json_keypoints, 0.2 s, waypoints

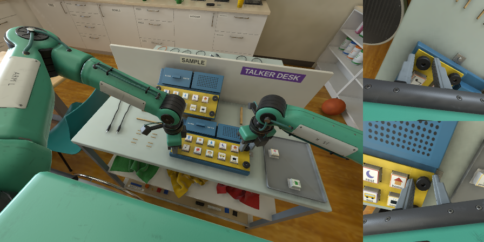R 490 -153 51, -1 0 -100, 45 -89 0, 33. L 419 127 51, 0 0 -100, 93 36 0, 32. Base. Camera 130 20 568, 63 17 -76, 26 -97 0
{"right": {"points": [491.6, -153.2, 171.2, 478.5, -129.7, 51.4, 502.2, -176.9, 51.1]}, "left": {"points": [419.8, 127.2, 171.2, 443.6, 136.7, 51.1, 394.9, 117.8, 51.3]}, "base": [0.0, 0.0, 0.000]}

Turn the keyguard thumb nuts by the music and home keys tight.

{"right": {"points": [491.7, -153.7, 171.8, 478.7, -130.2, 51.9, 502.3, -177.3, 51.7]}, "left": {"points": [420.5, 126.9, 170.9, 434.4, 147.9, 50.8, 404.9, 105.4, 51.1]}, "base": [0.0, 0.7, 0.000]}
